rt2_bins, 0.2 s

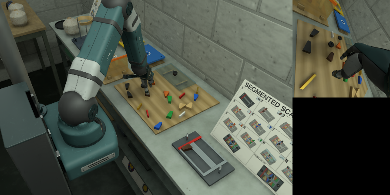R 495 308 86, 8 -9 -99, 72 69 -1, 32, tips 15 15 125, 15 79 126, 6 43 74. Base. Camera -55 -600 939, 38 65 -65, 86 -52 -2

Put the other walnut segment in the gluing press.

0 138 154 114 128 128 134 171 128 128 128 128 128 128 128 128 128 128 128 128
